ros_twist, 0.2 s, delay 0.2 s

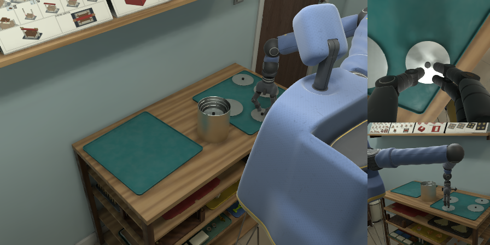R 607 -462 896, 0 0 -100, -88 -48 0, 16, tips 0 -20 177, 15 19 178, -15 19 178. Base. Camera -423 815 2081, 63 -46 -63, -59 -81 -1

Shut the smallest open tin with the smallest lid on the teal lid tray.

twist: {linear: {x: 0.004, y: 0.002, z: -0.033}, angular: {x: 0.00, y: 0.00, z: 0.00}}
gripper: {position: 0.004}
thumb: {thumb_x: 0.000, thumb_y: 0.011, thumb_z: 0.000}
index: {index_x: 0.000, index_y: -0.010, index_z: 0.000}
middle: {middle_x: 0.000, middle_y: -0.010, middle_z: 0.000}
cmd_vel: {linear: {x: 0.000, y: 0.000}, angular: {z: 0.00}}
